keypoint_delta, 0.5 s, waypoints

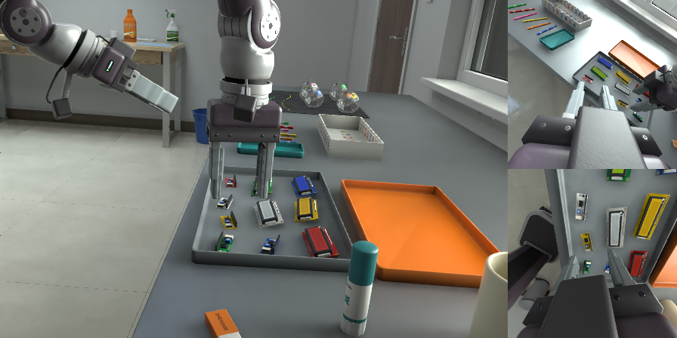R -5 239 622, 0 100 -1, 98 0 20, 56. L -136 148 753, 78 51 35, 47 -12 -87, 31. Camera 1105, 2 32 95, 100 -7 0

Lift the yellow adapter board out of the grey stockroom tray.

R499504501501501501500500502 L517553499530387501540375507
